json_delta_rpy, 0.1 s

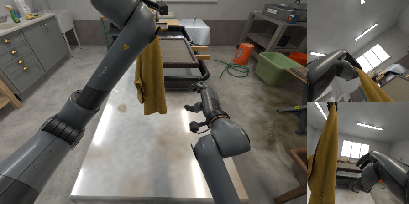R 544 -142 1074, 72 37 -58, 69 -30 66, 57, tips 17 10 124, 27 83 125, 6 84 125, -16 83 121. L 670 25 1375, 84 -12 -53, -53 7 -85, 0, tips 16 -46 123, 24 -56 126, 6 -45 124, -13 -47 121. Base. Head 0 42. Camera 134 0 1422, 74 0 -67, 0 -100 0

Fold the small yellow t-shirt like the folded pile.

{"right": {"position": {"x": 0.3, "y": 3.5, "z": -0.9}, "rotation": {"roll": 2.2, "pitch": 0.3, "yaw": -1.1}}, "left": {"position": {"x": 1.3, "y": -3.8, "z": -0.5}, "rotation": {"roll": 0.1, "pitch": 0.1, "yaw": 0.8}}}
